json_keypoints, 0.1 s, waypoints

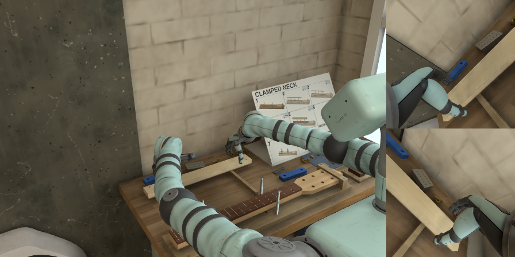R 739 -155 58, 0 0 -100, 100 0 0, 63, tips 13 1 105, 18 77 105, 3 77 105. L 739 144 60, 0 0 -100, -100 0 0, 64, tips 13 -1 105, 18 -77 105, 3 -78 105. Base. Camera -228 528 775, 79 -42 -45, -48 -88 -4
{"right": {"points": [738.9, -154.0, 178.2, 697.7, -154.6, 58.1, 781.0, -154.6, 58.4], "thumb": [13.2, 1.3, 104.6], "index": [17.8, 77.0, 105.3], "middle": [3.3, 77.3, 105.4]}, "left": {"points": [738.2, 144.4, 180.1, 696.6, 144.1, 59.9, 780.8, 144.2, 60.3], "thumb": [12.7, -0.8, 104.5], "index": [17.7, -77.4, 105.4], "middle": [3.3, -77.8, 105.4]}, "base": [0.0, 0.0, 0.000]}

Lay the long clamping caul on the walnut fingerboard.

{"right": {"points": [741.5, -154.6, 162.6, 704.7, -155.2, 42.5, 778.8, -155.2, 42.7], "thumb": [12.2, 5.2, 104.6], "index": [17.8, 72.1, 105.3], "middle": [3.3, 72.4, 105.4]}, "left": {"points": [743.2, 143.8, 162.3, 705.3, 143.8, 42.4, 780.6, 143.8, 42.2], "thumb": [12.7, -5.7, 104.5], "index": [17.7, -72.5, 105.4], "middle": [3.3, -73.0, 105.4]}, "base": [0.0, 0.6, 0.001]}
